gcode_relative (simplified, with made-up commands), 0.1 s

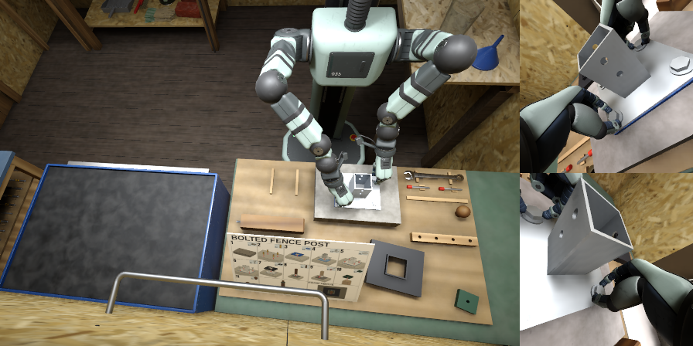R 552 5 93, 0 -1 -100, 75 66 0, 8, tips 12 24 105, 14 53 105, 6 37 54, -8 34 48. L 457 127 93, -1 0 -100, -99 -15 1, 8, tips 14 -25 104, 13 -54 105, 6 -37 54, -8 -34 49. Base. Camera 889 -161 1136, -38 -12 -92, -10 99 -9

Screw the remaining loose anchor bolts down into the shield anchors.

T1 G91 G1 X0.0 Y0.6 Z0.0 A0.2 B0.2 C11.7 S2.4
T1 M100 (thumb) 1.2 8.8 -1.0
T1 M100 (index) -1.0 -4.4 -0.9
T1 M100 (middle) 0.0 0.2 8.7
T1 M100 (ring) 0.0 0.0 6.9
T2 G91 G1 X0.1 Y0.0 Z-0.5 A-0.1 B0.0 C11.6 S8.2
T2 M100 (thumb) -2.1 0.7 0.1
T2 M100 (middle) 0.0 -0.2 8.7
T2 M100 (ring) 0.0 1.0 6.9
M100 (base) 0.0 0.1 0.0
